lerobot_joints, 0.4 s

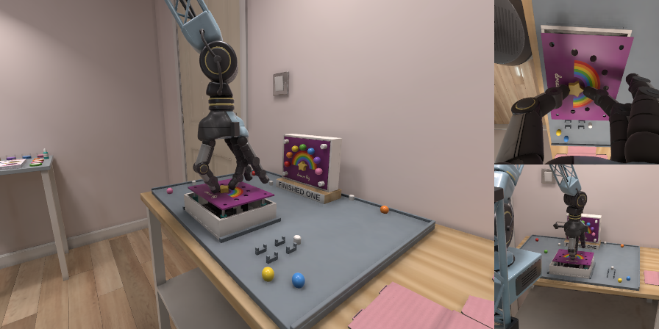R joints -13 47 -18 108 27 29 -35, 691 -11 109, 0 -1 -100, 98 20 0, 25, tips 0 -26 175, 30 96 176, 0 22 178, -30 106 171. Torso joints 614. Camera 521 -548 280, 39 90 -22, 92 -40 -1
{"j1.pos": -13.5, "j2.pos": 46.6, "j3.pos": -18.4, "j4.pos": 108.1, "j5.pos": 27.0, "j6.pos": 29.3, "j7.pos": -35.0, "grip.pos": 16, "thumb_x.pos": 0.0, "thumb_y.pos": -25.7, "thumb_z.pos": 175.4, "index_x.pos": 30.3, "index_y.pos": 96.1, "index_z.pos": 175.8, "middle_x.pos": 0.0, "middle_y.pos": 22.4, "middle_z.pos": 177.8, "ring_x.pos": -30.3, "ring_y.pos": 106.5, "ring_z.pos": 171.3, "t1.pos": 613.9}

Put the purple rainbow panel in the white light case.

{"j1.pos": -13.7, "j2.pos": 47.9, "j3.pos": -17.8, "j4.pos": 108.2, "j5.pos": 27.9, "j6.pos": 28.0, "j7.pos": -34.8, "grip.pos": 7, "thumb_x.pos": 0.0, "thumb_y.pos": -14.8, "thumb_z.pos": 171.6, "index_x.pos": 30.3, "index_y.pos": 95.7, "index_z.pos": 176.0, "middle_x.pos": 0.0, "middle_y.pos": 4.7, "middle_z.pos": 170.8, "ring_x.pos": -30.3, "ring_y.pos": 108.8, "ring_z.pos": 170.0, "t1.pos": 614.0}
